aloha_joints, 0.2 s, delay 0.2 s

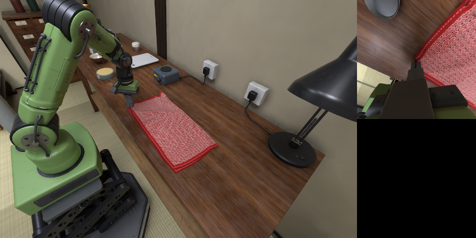R joints 11 31 45 117 27 36 -32, 355 111 800, 0 0 -100, 71 -71 0, 2. Torso joints 57. Camera 132 -516 1295, 47 56 -68, 78 -62 3
[0.185, 0.549, 0.791, 2.044, 0.477, 0.635, -0.553, 0.02, 0.057]

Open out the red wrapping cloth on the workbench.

[0.230, 0.507, 0.773, 1.994, 0.464, 0.714, -0.622, 0.00, 0.057]
